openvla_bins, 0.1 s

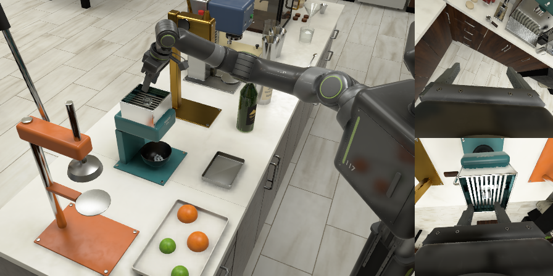R -195 -183 1317, -35 63 69, -38 58 -72, 48. L 328 407 303, -29 96 1, -95 -29 -10, 110. Camera 1972, 3 -76 -65

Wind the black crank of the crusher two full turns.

130 122 134 122 137 136 111 128 128 128 128 128 128 255
